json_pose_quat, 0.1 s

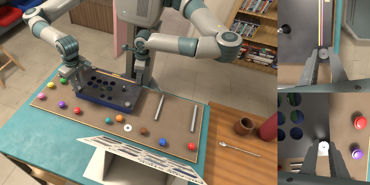R 622 -118 85, 0 0 -100, 98 -21 0, 22. L 452 149 86, 0 0 -100, -98 -17 0, 22. Base. Camera 1128 319 825, -62 -15 -77, -32 94 8
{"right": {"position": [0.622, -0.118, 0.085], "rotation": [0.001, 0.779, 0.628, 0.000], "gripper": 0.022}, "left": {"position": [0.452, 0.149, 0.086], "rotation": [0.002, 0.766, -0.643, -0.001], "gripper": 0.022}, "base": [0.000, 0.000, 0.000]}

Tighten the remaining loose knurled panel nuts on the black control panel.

{"right": {"rotation": [0.000, 0.634, 0.773, 0.000], "gripper": 0.037}, "left": {"position": [0.451, 0.148, 0.085], "rotation": [0.004, 0.881, -0.473, 0.003], "gripper": 0.037}}
